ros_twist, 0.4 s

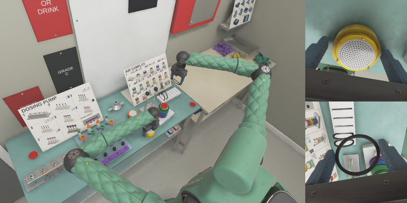R 732 -430 231, 0 -2 -100, -99 -15 0, 75. L 596 -86 21, 0 0 -100, 0 -100 0, 92. Base. Camera 130 460 1152, 44 -49 -75, -64 -76 12

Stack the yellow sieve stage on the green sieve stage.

right_twist: {linear: {x: 0.000, y: 0.000, z: 0.000}, angular: {x: 0.00, y: 0.00, z: 0.00}}
right_gripper: {position: 0.071}
left_twist: {linear: {x: 0.001, y: 0.000, z: -0.008}, angular: {x: 0.00, y: 0.00, z: 0.00}}
left_gripper: {position: 0.068}
cmd_vel: {linear: {x: 0.000, y: 0.000}, angular: {z: 0.000}}
